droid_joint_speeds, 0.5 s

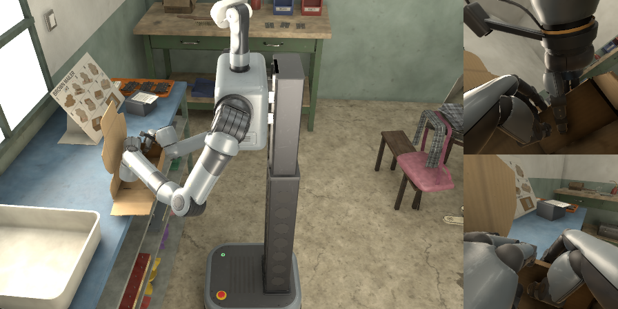R joints -8 11 -40 107 -49 -94 131, 466 -187 884, 55 -5 -83, 7 -99 11, 11, tips 17 20 123, 24 48 124, 6 47 125, -13 49 121. L joints 24 22 -44 92 107 -33 -75, 485 -150 910, 12 -73 -68, -11 67 -74, 13, tips 17 -30 123, 25 -69 126, 6 -51 120, -14 -63 121. Torso joints 727. Base. Camera 38 1290 1981, 3 -79 -61, -100 -2 -2

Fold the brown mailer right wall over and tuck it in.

[-0.01, 0.00, 0.00, 0.00, -0.01, 0.00, 0.01, 0.92, 0.000, 0.000, 0.000, 0.000, 0.000, 0.000, 0.000, 0.000, 0.000, 0.000, -0.002, 0.000, -0.02, 0.00, 0.03, 0.02, 0.03, -0.02, -0.02, 1.00, 0.000, 0.000, 0.000, -0.001, 0.001, -0.001, 0.000, -0.010, 0.005, 0.000, 0.000, 0.000, 0.001, 0.000, 0.000, 0.000]
